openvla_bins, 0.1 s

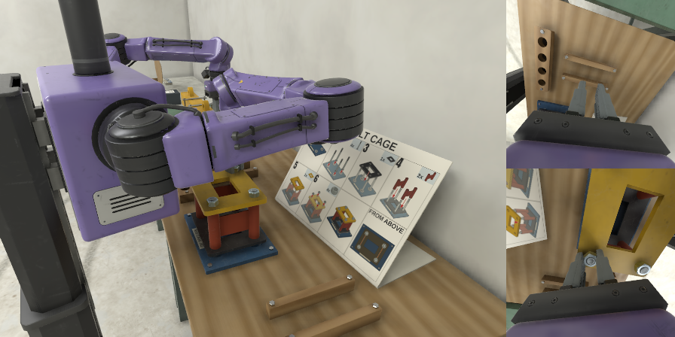R -50 -6 886, 1 90 43, -71 31 -63, 23. L -107 -178 1132, 1 90 43, 89 -20 41, 20. Base. Camera 538, -1 -90 -43

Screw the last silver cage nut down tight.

128 128 128 129 109 119 1 128 128 128 128 128 128 55 128 128 128
